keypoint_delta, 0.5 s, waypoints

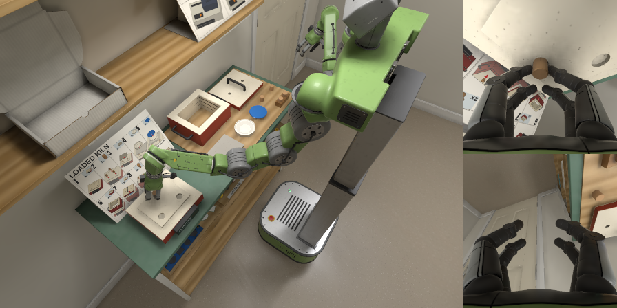R 382 907 1321, -23 93 30, -81 0 -59, 51, tips 18 -34 147, 18 34 147, -18 34 147, -18 -34 147. L -373 1020 507, -32 94 -9, 27 0 -96, 21, tips 18 19 147, 18 -18 147, -18 -12 145, -18 12 145. Base. Camera 1116, -3 82 57, 100 3 0

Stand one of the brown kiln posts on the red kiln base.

R499500501506501502499501497t500500500i500500500m500500500r500500500 L501500499499500495495499509t500504500i500496500m500496500r500504500 B500500500
